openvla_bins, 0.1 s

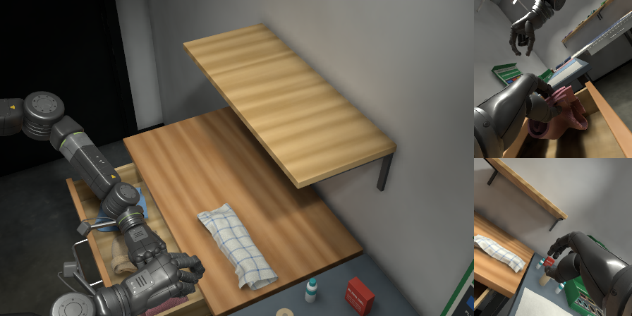R -90 222 957, 56 29 77, 62 -77 -16, 22, tips 15 28 124, 23 66 125, 6 66 125, -10 40 66, -22 39 60. L -186 286 1157, 33 94 9, -37 4 93, 8, tips 19 -32 125, 24 -56 127, 5 -54 127, -10 -43 56, -22 -42 51. Base. Camera 1771, -1 -73 -68

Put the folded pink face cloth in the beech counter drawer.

128 128 128 128 128 128 59 128 128 128 128 128 128 128 128 128 128 128 128 128 128 128 129 131 128 130 128 128 1 128 128 128 128 128 128 128 128 128 128 128 128 128 128 128 128 128 128
